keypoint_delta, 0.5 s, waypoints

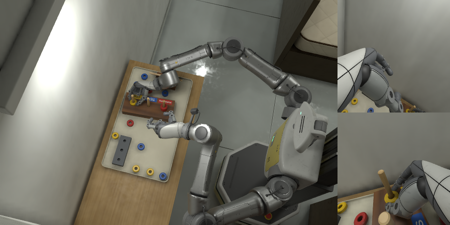R -140 1669 729, -46 67 -59, -79 0 61, 17, tips 15 28 134, 17 74 135, 7 48 68, -11 47 60. L -12 1328 515, -36 57 74, 90 0 44, 27, tips 15 -21 123, 16 -81 124, 7 -47 80, -11 -43 71. Camera 2517, 2 93 37, 100 -2 0

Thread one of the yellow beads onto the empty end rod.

R500506500489499510513500491t498512497i501490497m500500500r500500500 L500500500504500502496500498t500500500i500499499m500500500r500500499
